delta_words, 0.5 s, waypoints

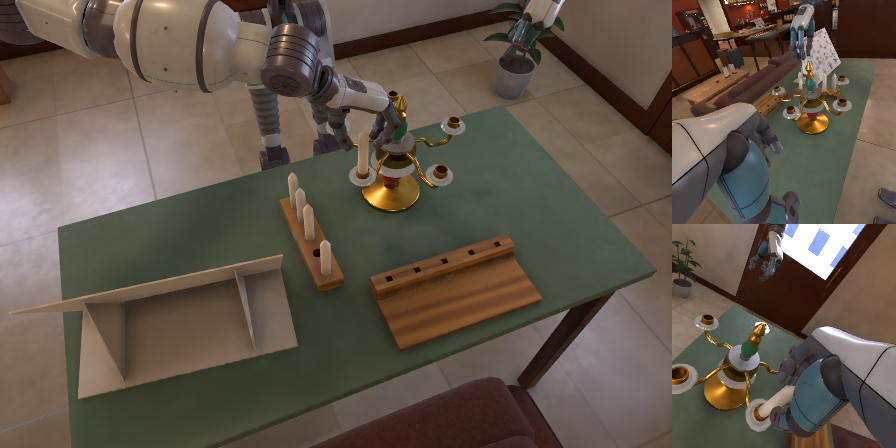R 49 662 726, 6 100 5, 97 -7 24, 35, tips 21 30 153, 34 85 154, 9 86 155. L 415 679 1071, -32 94 12, 35 0 94, 40, tips 22 -16 146, 22 -99 147, 8 -54 93. Base. Camera 941, 0 79 62, 100 0 0

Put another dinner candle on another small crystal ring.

R left 3 up 45 near 2 close 1t500500500i500500500m500500500 L right 0 open 1t500500500i500500501m500500500 B500500500
